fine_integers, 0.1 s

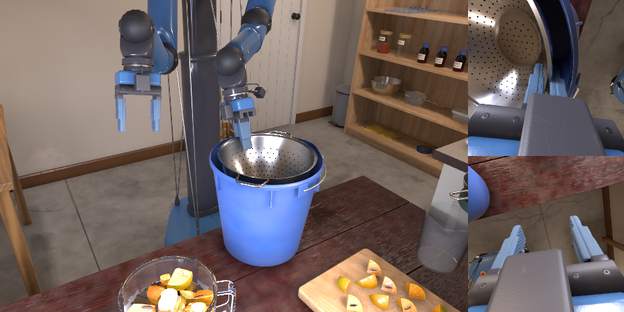R 532 -481 343, 32 -19 -93, -6 -98 18, 68. L 577 -215 250, 39 -1 -92, -92 2 -39, 11. Camera 1322 -704 684, -76 46 -46, 51 86 1
53210,-48090,34318,29156,-514,4893,6795,57662,-21548,25023,-19818,20253,-4116,1094

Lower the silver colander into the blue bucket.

53225,-48083,34312,29156,-513,4890,6794,57651,-21502,24914,-19797,20253,-4046,2594
